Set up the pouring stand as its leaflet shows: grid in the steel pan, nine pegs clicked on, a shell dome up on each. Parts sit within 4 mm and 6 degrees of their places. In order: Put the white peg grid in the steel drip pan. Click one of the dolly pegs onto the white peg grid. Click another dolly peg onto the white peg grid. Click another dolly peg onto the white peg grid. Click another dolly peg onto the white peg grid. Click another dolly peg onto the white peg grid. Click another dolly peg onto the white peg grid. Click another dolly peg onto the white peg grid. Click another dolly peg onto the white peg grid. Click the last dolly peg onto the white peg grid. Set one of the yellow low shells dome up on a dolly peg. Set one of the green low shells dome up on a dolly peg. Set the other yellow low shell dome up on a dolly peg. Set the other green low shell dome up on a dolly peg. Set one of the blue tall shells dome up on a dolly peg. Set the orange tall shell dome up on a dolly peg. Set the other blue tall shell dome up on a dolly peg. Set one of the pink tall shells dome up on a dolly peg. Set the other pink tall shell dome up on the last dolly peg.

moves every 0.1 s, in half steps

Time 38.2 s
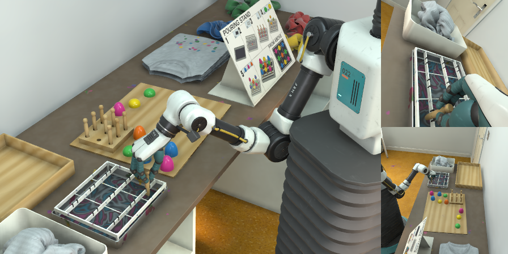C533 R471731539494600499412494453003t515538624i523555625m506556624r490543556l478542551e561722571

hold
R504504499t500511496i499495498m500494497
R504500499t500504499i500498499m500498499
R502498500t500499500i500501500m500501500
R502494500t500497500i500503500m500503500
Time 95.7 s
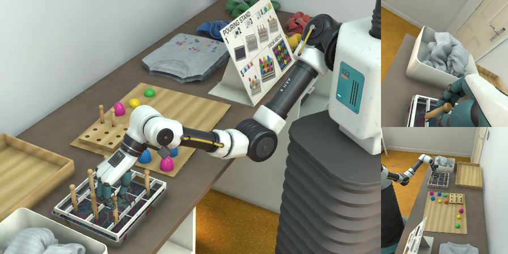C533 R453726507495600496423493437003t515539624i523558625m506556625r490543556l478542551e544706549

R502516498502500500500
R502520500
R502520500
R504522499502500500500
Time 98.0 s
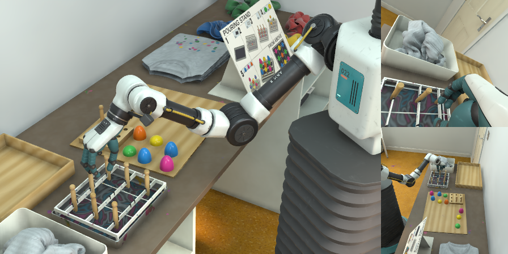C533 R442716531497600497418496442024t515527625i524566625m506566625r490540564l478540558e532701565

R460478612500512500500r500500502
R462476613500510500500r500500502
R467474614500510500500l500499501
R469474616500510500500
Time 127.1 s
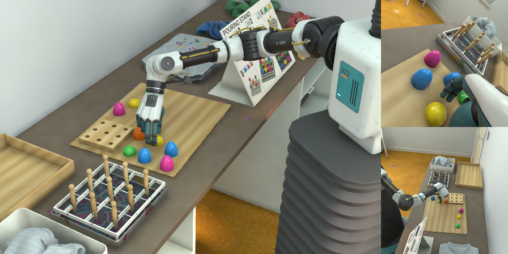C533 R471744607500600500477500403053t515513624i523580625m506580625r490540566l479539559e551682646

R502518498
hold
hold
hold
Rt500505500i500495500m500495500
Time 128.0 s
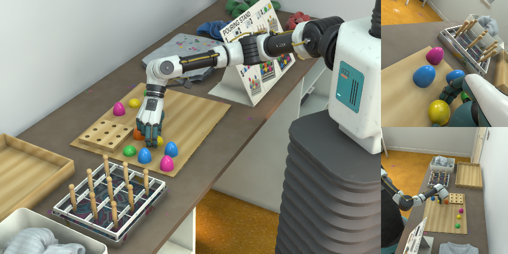C533 R471747607500600500477500403042t515518624i523574625m506575625r490540566l479539559e551684645

Rt500504500i500495500m500496500
Rt500499500i501500500m500496500
Ri500501500m500496500
Rm500496500
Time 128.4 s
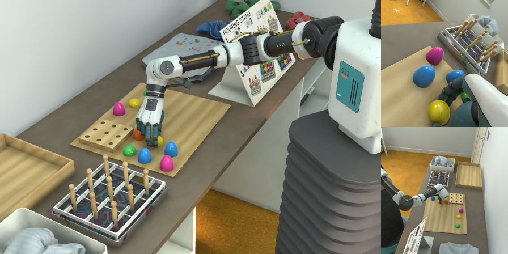C533 R471747607500600500477500403039t515518624i524572625m506570625r490540566l479539559e551684645

Rt500503500i500498500m500501500
Rt500509499i500496499m500499499r500501498l500500499
Rt500508499m500500499r500500497l500500497
R502484500m500498499r500500497
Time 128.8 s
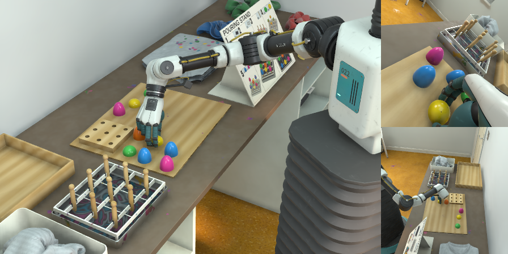C533 R471747607500600500477500403036t515520624i524571625m506570625r490540563l479539558e551684645

R502462500t501506499i499496499m500497499r500500497l501500497
R500440492500502502500t501507499m500496499r500500497
R499426478502504500500r500500497l501501498
R496424454503506497500t500508499i500496500r500500497l500501498
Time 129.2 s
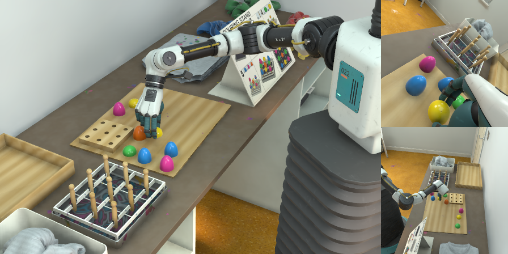C533 R471736605500600501475501403035t515520624i523571625m506569624r490540560l479540555e550676649

R491428426503510497500l500500498
R486438405504514499500i500496500m500496500r500501498l500500498
R484448393500516502500t500508499i499495499r500501498l500501498
R484456387499518504500t500509499i499494499m500495499
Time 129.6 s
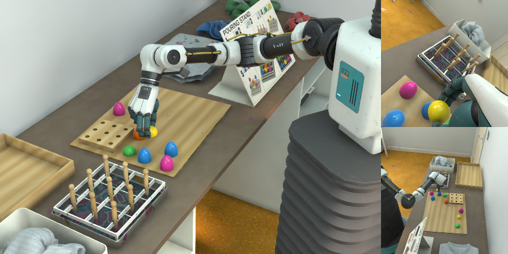C533 R468725587501600502466502406034t515521624i524570625m506569625r490541557l479540552e546685642

R488462386495516507500m500494498r499501499
R490464383494514508500t500510498r499501499l500501499
R492464385492514508500
R494466384490514509500t501511498r500501499
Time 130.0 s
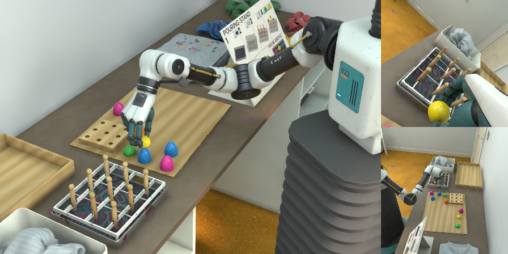C533 R465718564496600498457496410032t515522624i523569625m506568625r490542556l478541551e542701621

R495466386489516507500i500495499r500502499
R494470384491520504500
R490474383492526500500
R488486386497532497500t500511498
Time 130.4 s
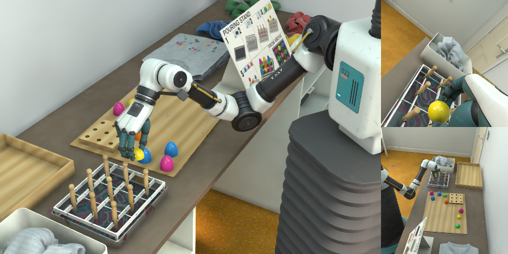C533 R462713542494599492444490418032t515522624i524569625m507568625r490543556l478542551e540710593

R486500394503536493500
R489518408508534492500
R495536425512530491500t501511498
R501548451513522493500
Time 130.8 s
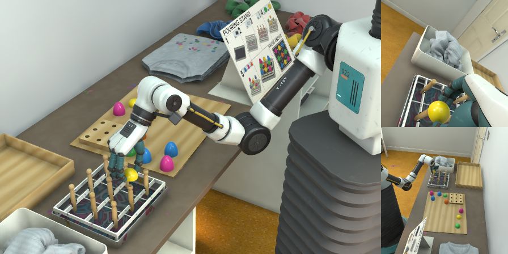C533 R460718525499600498427498432032t515522624i524569625m507568625r490543556l478542551e542710564

R503554477
R501546496
R502524502
hold
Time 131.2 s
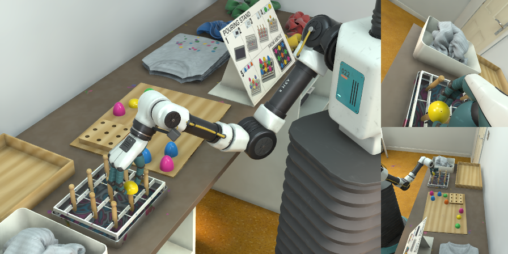C533 R460726524500600500425500434031t515522624i524569625m507568625r490543556l478542551e545711560

hold
hold
R502502500
R502506500
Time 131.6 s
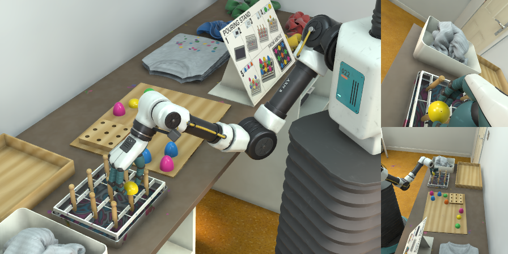C533 R460726523500600500425500434031t515522624i524569625m507568625r490543556l478542551e546711560

R502508500
R502506500
hold
hold
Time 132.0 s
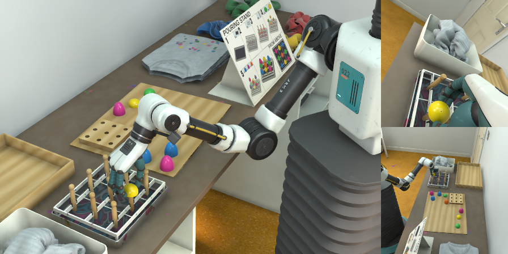C533 R460728523500600500425500434031t515522624i524569625m507568625r490543556l478542551e546712560

hold
Rt500505499i500497499m500497499
Rt500499500i500499500m500499500
Rt500498500i500502500m500502500
Rt500496500i500505500m500505500
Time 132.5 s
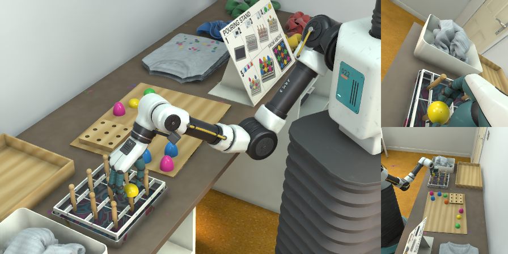C533 R460728523500600500425500434035t515520624i524570625m507569625r490543556l478542551e546712560

Rt500491500i500512500m500512500r500499502l500499501
Ri500510500r500496504l501497503
Rt500496500i500506500r500499505l501498505
Rr500499503
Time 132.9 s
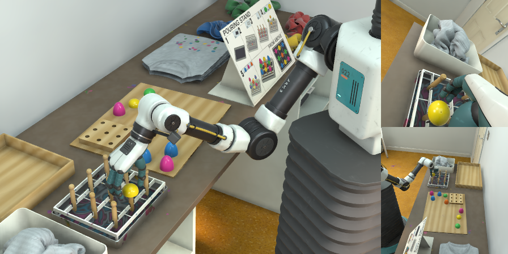C533 R460728523500600500425500434053t515512624i524580625m507580625r490541560l479539555e546712560

Rt500501500r500501504l500500502
Rr500501503l500500502
R504486499r500501503
R504464499r500500502l500500502
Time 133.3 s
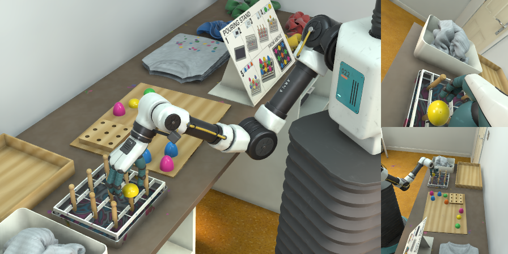C533 R460726523500600500425500434053t515513624i524580625m507580625r490542564l478539557e546712560

R502442508502502500500
R499432525502502498500r500499501l500500502
R498440556501502496500r500499501
R498458589501500494500l501500501
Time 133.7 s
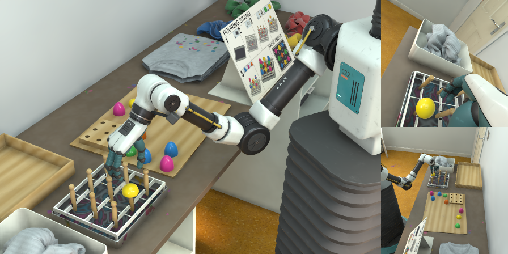C533 R460715530501600501424502435053t515513624i524580625m507580625r490541565l478539559e541709562

R497476612501498494500r500499501
R497490620
R493502621500496498500
R482512617497494503500
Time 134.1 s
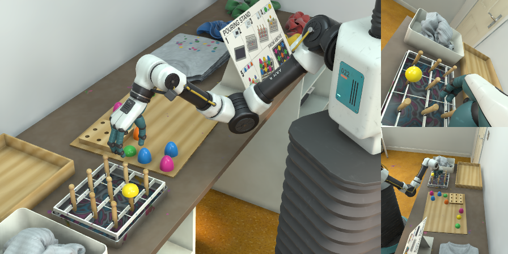C533 R458715554503600501426503433053t515513624i524580625m507580625r490540566l479539559e537709588

R472524611495494507500
R467538606496498509500
R470550601497500507500
R478560599499502504500
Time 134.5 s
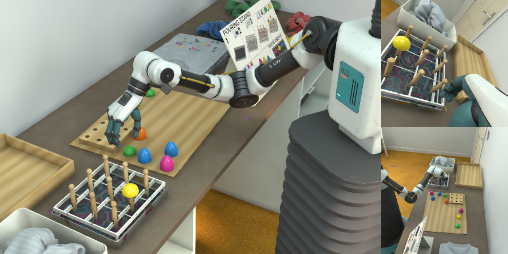C533 R452723575499600499427498432053t515513624i524580625m507580625r490540566l479539559e540703614

R486564593500504502500
R495566585502504500500
R500560570504504499500
R501554549
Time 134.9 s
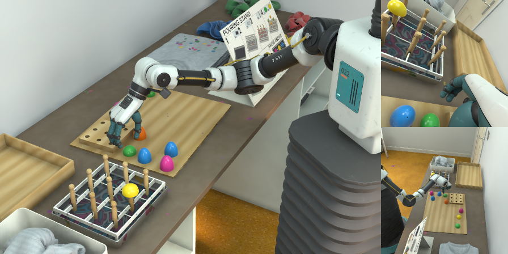C533 R451736590499600500425499433053t515513624i524580625m507580625r490540566l479539559e544699626

R502538526502502500500
R502518510
hold
hold
hold
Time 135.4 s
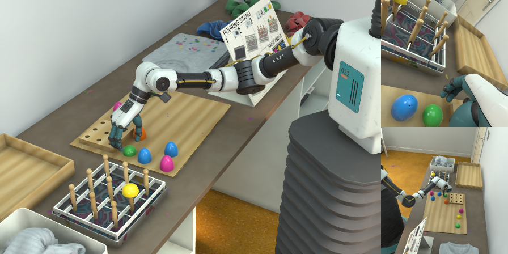C533 R451740593500600500425500434053t515513624i524580625m507580625r490540566l479539559e546700627

R502510500
R500524502
R500532502
R502528500
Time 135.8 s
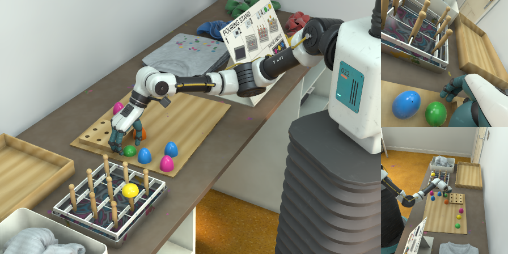C533 R451745593500600500425500434053t515513624i524580625m507580625r490540566l479539559e546701625

R503516497
hold
R502498500
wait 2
Rt500505500i500495500m500495500
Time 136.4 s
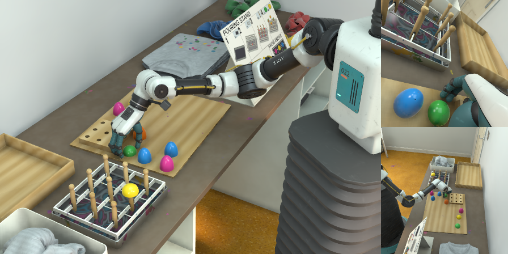C533 R451747593500600500425500434053t515513624i524580625m507580625r490540566l479539559e546702624

hold
Rt500505500i500495500m500495500
Rt500504500i500495500m500495500
Rt500504500i500495500m500495500
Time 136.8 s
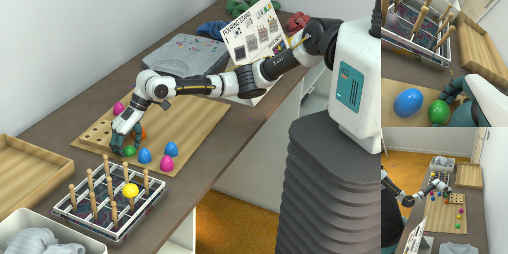C533 R451747593500600500425500434041t515518624i524574625m507574625r490540566l479539559e546702624

Rt500504500i500495500m500495500
Rt500499500i499500500m500495500
Rt500502500i499499500m500499500
Rt501507499i499497499m500499499r500500499l500500499
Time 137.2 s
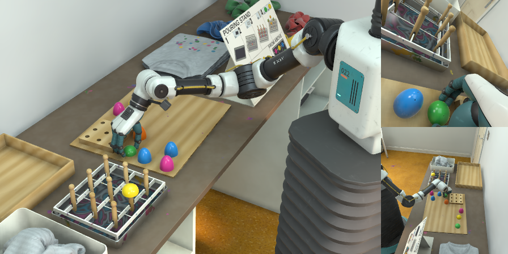C533 R451747593500600500425500434038t515518625i523572625m507570625r490540566l479539559e546702624

Rt501513498i500495499m500498499r500500497l500500497
R503484497t501509498i500496499l501500497
R502462498i500495499m500496499r500500497
R501438494500502500500t501507499i499494499r500500497l501501497
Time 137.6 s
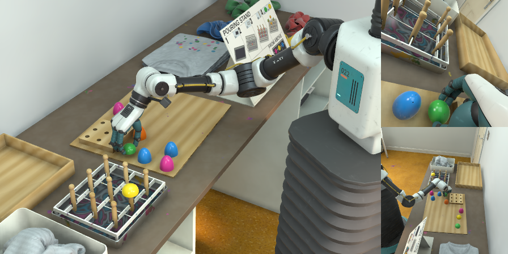C533 R451743593500600500425500434035t515521624i524572625m507570625r490540563l479539556e546701625

R500422484502506498500
R502412463502514500500r500500497l500500498
R501408442504524499500r500500497l500500498
R505408423504532501500t501509498l500500498
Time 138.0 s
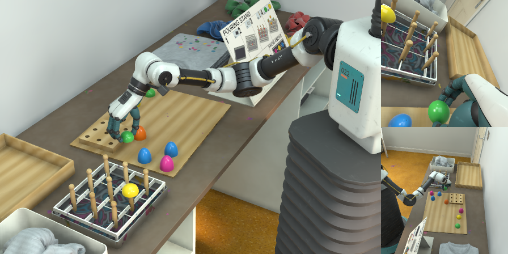C533 R451727585500600502418502443034t515521624i524570625m507569625r490540559l479540553e543700624

R511412413503536503500t501510498m499497499r500501498l500501498
R518426408503538505500t501511498i499494499m499496499
R525444404501540504500r500501499l500501499
R524466400498540500500i499493499m500495499r499501499l500501499
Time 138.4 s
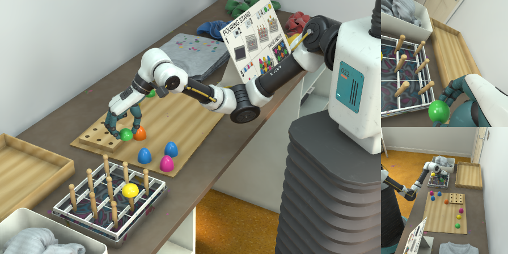C533 R453715570498600503407500463032t515523624i523571625m506569625r491541557l479541552e539708601

R515492404496540499500
R506516410495538497500
R501536416497534497500r500501499
R502548436498524498500t501509499i500495499m500497499
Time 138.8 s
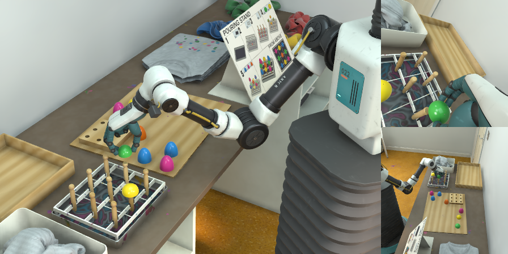C533 R454718550501600500401501490032t515522624i523570625m506568625r490542556l478541551e542712573

R502554465t501510498i500494499r500502499
R504546491t501507499i500496499m500498499
hold
R502504500i499495499
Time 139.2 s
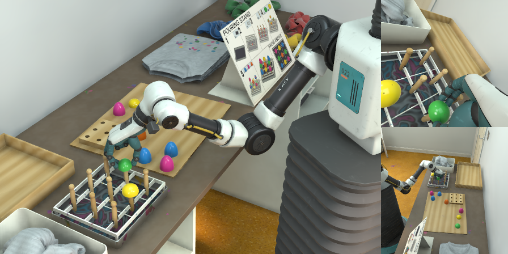C533 R454725548500600499400500493032t515522624i524570625m506568625r490543556l478541551e546714569

hold
hold
R504500501
R505504505
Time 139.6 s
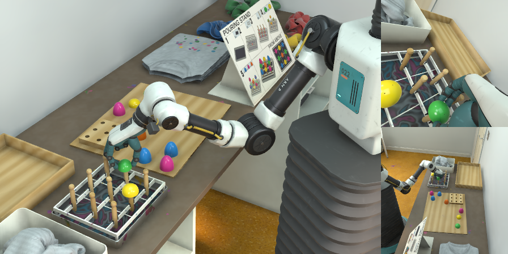C533 R454726548500600499400500493032t515522624i524570625m506568625r490543556l478541551e546714569

R505506505
R502504502
hold
hold
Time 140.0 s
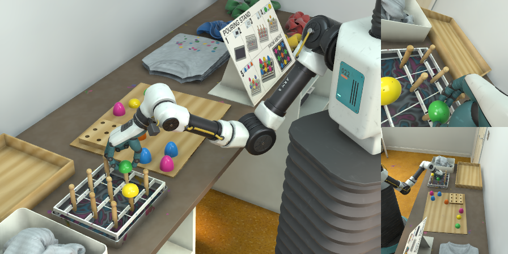C533 R454727548500600499400500493032t515522624i524570625m506568625r490543556l478541551e547715570

hold
Rt500505499i500496499m500499500
Rt500502500i500499500
Rt500499500i500501500m500501500
Rt500497500i500503500m500503500
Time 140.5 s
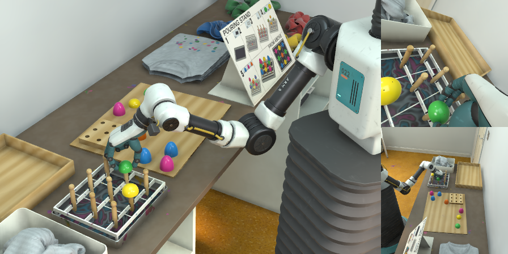C533 R454727549500600499400500493035t514521624i524571626m506569625r490543556l478541551e547715570

Rt500495500i500505500m500505500
Rt501491500i500509500m500510500r500498504l500500503
Rt501494500r500499503l500499503
Rr500498507l501498506
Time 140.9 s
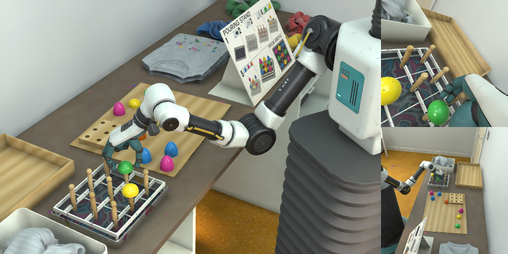C533 R454727548500600499400500493051t515513624i524580625m506579625r490542559l478541554e547715570

Ri500501500r500499504
Rr500500504l500500503
R504494499m500501500r500500502l500500502
R504476499r500500502l500500502
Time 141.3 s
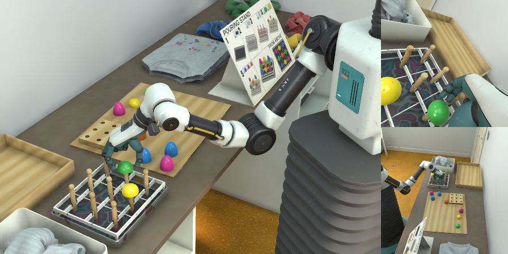C533 R454727549500600499400500493053t515513624i524580625m506580625r490541564l478540558e547715570

R502454502
R498438517500502500500r500500501
R495442540500506498500r500499501
R490458574502510498500
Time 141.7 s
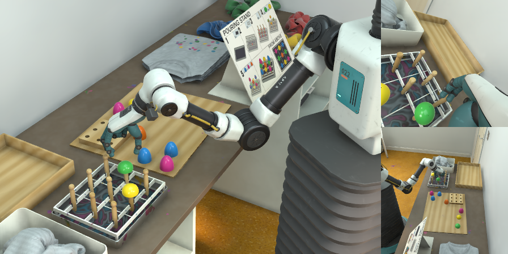C533 R454717553501600499400501495053t515513624i524580625m506581625r490540565l478539559e542712572

R488476599502512498500
R489492615501514496500
R492498619501514496500
R494500618503516495500
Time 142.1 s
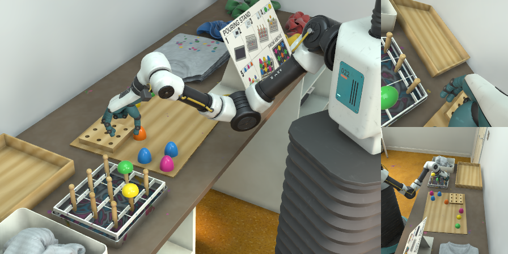C533 R451716576504600500400504504053t515513624i524580625m506581625r490540566l478539559e539710592

R495500614505516497500
R495498614507518496500
R498496615507520496500
R496496618507522496500
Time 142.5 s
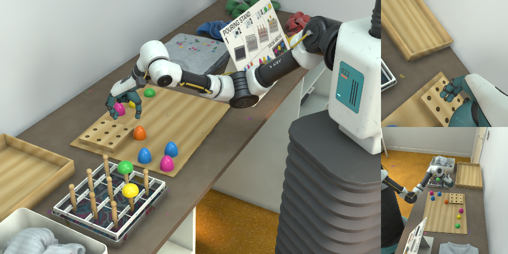C533 R451716599507600504402506517053t515513624i524580625m506581625r490540566l478539559e540704614

R496496618507522496500
R494498618508522498500
R494500616508522498500
R494506616506522501500
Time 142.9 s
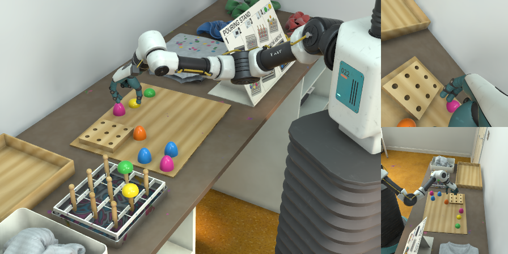C533 R449717622509599507405507532053t515513624i524580625m506581625r490540566l478539559e542693631

R491512615504520501500
R491524613501518504500
R492534610499516504500
R496546608495512507500
